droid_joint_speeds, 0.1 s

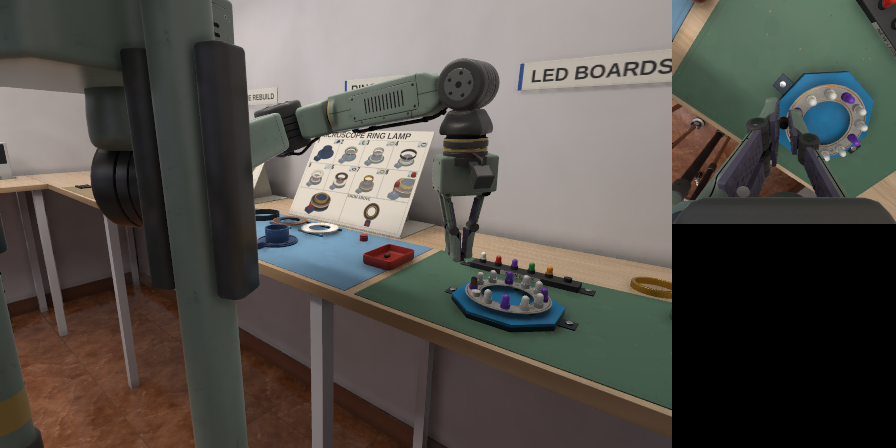R joints -9 98 76 119 80 98 49, 492 -327 910, 5 -3 -100, 32 -95 5, 9. Torso joints 618. Base. Camera -129 -317 1096, 92 30 -25, 31 -95 0

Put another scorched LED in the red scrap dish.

[-0.66, -0.04, -0.11, 0.33, 0.31, -0.06, 0.37, 1.00, 0.000, 0.000, 0.000, 0.00]
